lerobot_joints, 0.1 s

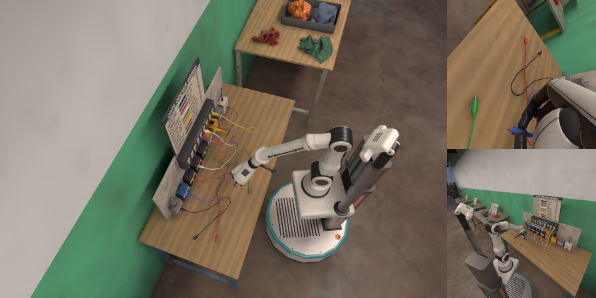R joints 12 -7 137 -136 -24 86, 514 -67 95, 20 -40 -89, 69 71 -17, 0, tips 24 51 155, 27 79 157, 10 64 89, -14 60 80, -31 59 72. Torso joints 466. Base. Camera 560 721 1819, 2 -50 -87, -100 5 -5
{"j1.pos": 12.2, "j2.pos": -7.3, "j3.pos": 137.0, "j4.pos": -136.2, "j5.pos": -24.4, "j6.pos": 86.0, "grip.pos": 0, "thumb_x.pos": 24.3, "thumb_y.pos": 51.0, "thumb_z.pos": 154.7, "index_x.pos": 26.9, "index_y.pos": 78.6, "index_z.pos": 156.9, "middle_x.pos": 9.5, "middle_y.pos": 64.4, "middle_z.pos": 88.6, "ring_x.pos": -14.1, "ring_y.pos": 60.5, "ring_z.pos": 79.7, "little_x.pos": -31.1, "little_y.pos": 59.5, "little_z.pos": 72.1, "t1.pos": 466.4, "forward.pos": 0.0, "left.pos": 0.0, "turn_left.pos": 0.0}

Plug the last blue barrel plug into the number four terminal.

{"j1.pos": 8.8, "j2.pos": -8.6, "j3.pos": 140.2, "j4.pos": -128.9, "j5.pos": -9.7, "j6.pos": 86.3, "grip.pos": 0, "thumb_x.pos": 26.1, "thumb_y.pos": 62.2, "thumb_z.pos": 149.5, "index_x.pos": 28.5, "index_y.pos": 67.5, "index_z.pos": 150.7, "middle_x.pos": 9.5, "middle_y.pos": 64.5, "middle_z.pos": 88.5, "ring_x.pos": -14.3, "ring_y.pos": 60.2, "ring_z.pos": 79.9, "little_x.pos": -30.3, "little_y.pos": 59.1, "little_z.pos": 72.5, "t1.pos": 466.5, "forward.pos": -0.1, "left.pos": 0.0, "turn_left.pos": 0.0}
